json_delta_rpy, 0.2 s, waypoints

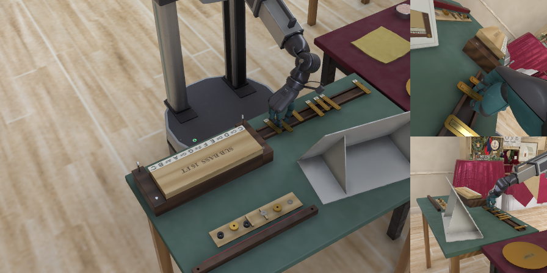R 647 -121 22, -1 0 -100, 6 -100 0, 15, tips 15 33 123, 24 63 123, 6 63 123, -9 32 78, -19 32 70. Base. Camera 1743 -938 1334, -64 30 -71, 48 87 -7

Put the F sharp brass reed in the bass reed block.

{"arm": {"position": {"x": 0.1, "y": 0.1, "z": -0.1}, "grip": 0.00, "thumb": {"thumb_x": 0.5, "thumb_y": 5.9, "thumb_z": -2.5}, "index": {"index_x": -0.2, "index_y": -2.0, "index_z": -0.4}, "middle": {"middle_x": -0.1, "middle_y": -2.0, "middle_z": -0.3}, "ring": {"ring_x": 0.5, "ring_y": -0.6, "ring_z": -1.7}, "little": {"little_x": 0.7, "little_y": -0.1, "little_z": 0.3}}}
